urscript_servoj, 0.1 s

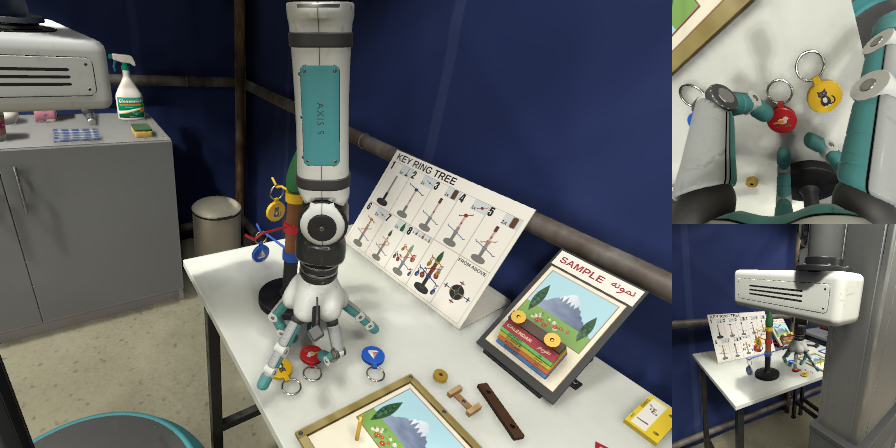R joints 42 69 105 1 6 -130, 379 -288 788, 1 0 -100, 5 100 0, 50, tips 0 -33 134, 113 -37 129, 19 26 134, -20 26 134, -113 -36 129. Torso joints 879. Base. Camera 35 -673 1291, 62 64 -45, 76 -64 11
servoj([0.7358, 1.2005, 1.8295, 0.0163, 0.1039, -2.2767])
rq_move(175)
set_thumb([0.000, -0.033, 0.134])
set_index([0.113, -0.037, 0.129])
set_middle([0.019, 0.026, 0.134])
set_ring([-0.020, 0.026, 0.134])
set_little([-0.113, -0.036, 0.129])
set_torso([0.879])
set_base([0.000, 0.000, 0.0000])

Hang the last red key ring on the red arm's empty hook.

servoj([0.7302, 1.2205, 1.7981, 0.0116, 0.1253, -2.3886])
rq_move(174)
set_thumb([0.000, -0.033, 0.133])
set_middle([0.019, 0.027, 0.134])
set_ring([-0.020, 0.027, 0.133])
set_little([-0.112, -0.036, 0.130])
